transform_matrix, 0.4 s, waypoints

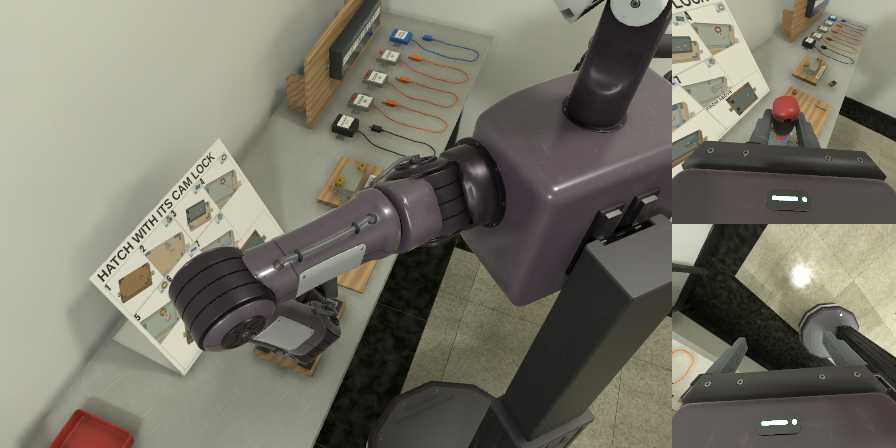R 374 -399 1038, 0 0 -100, -100 0 0, 110. L 293 317 1067, 79 -30 -53, -35 -94 1, 33. Base. Camera -349 551 2025, 57 -27 -78, -42 -91 1
right matrix: 0.001 -1.000 0.004 0.374 -1.000 -0.001 0.002 -0.399 -0.002 -0.004 -1.000 1.038; gripper: 0.110
left matrix: 0.502 -0.349 0.791 0.293 -0.175 -0.937 -0.303 0.317 0.847 0.013 -0.532 1.067; gripper: 0.033
base: 0.000 0.000 0.000

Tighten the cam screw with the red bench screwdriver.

right matrix: 0.001 -1.000 0.004 0.375 -1.000 -0.001 0.002 -0.399 -0.002 -0.004 -1.000 1.037
left matrix: 0.447 -0.579 0.682 0.293 -0.305 -0.815 -0.493 0.317 0.841 0.012 -0.541 1.064; gripper: 0.000
